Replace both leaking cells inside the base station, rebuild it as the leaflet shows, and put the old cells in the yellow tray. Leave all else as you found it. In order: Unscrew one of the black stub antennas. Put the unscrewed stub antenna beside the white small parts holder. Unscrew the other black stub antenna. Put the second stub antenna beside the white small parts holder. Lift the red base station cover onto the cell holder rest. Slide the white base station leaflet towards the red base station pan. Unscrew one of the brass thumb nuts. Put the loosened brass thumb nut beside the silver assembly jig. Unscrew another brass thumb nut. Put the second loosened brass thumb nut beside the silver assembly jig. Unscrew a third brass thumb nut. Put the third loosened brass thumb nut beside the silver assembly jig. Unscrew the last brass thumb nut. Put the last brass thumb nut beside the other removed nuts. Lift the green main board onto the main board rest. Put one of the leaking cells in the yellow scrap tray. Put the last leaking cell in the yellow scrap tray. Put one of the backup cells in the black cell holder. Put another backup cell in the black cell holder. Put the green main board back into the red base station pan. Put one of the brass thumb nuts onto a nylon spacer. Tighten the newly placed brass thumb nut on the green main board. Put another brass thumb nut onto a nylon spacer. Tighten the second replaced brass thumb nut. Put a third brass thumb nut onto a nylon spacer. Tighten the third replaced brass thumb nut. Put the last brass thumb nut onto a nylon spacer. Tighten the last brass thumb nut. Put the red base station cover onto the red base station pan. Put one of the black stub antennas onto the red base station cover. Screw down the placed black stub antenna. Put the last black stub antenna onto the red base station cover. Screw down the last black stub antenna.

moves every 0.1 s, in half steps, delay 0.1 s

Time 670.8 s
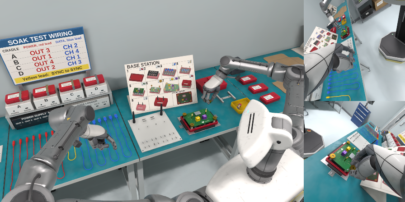C540 R579719517500600500415500447014t516536634i526567635m507566635r489547560e660651472 L443686401488599492420486441000t527415602i531381631m506456570r489459563e433620307

R488524491500482500500t501513496
R499518496t501513496
Rt501513496
Rt501513496
Rt501513496
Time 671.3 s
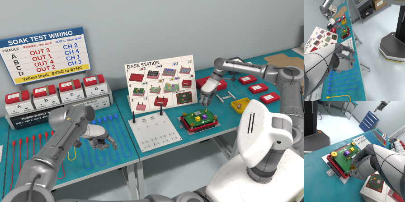C540 R576724516500600500422500437014t516536634i526567635m507566635r489547560e654655475 L443686401488599492420486441000t527415602i531381631m506456570r489459563e433620307

Rt501513496
Rt501513496
R502498499500498500500t501513496
Rt501513496
Rt501513496i498492498
Rt501513496
R503506498t501513496
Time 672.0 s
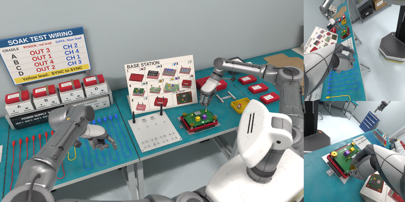C540 R576724516500600500423500436014t516536634i526567635m507566635r489547560e654656476 L443686401488599492420486441000t527415602i531381631m506456570r489459563e433620307

R504516499t501511497i499493498m500495498
R504522499t500508498i499494498m500496499
R503518500t500508498e491508505
R502514499t501509497i499495498e491504505
R502510499t501510497e491504505
